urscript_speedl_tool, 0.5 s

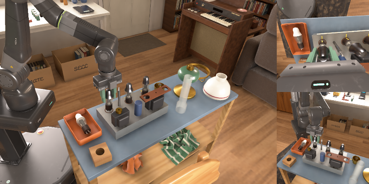R -101 614 700, 0 100 0, 80 0 61, 41. Camera 747, 3 64 77, 100 -5 0

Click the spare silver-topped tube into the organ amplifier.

speedl(in_tool([0.000, 0.000, 0.020, 0.00, 0.01, 0.00]), a=5)
rq_move(182)
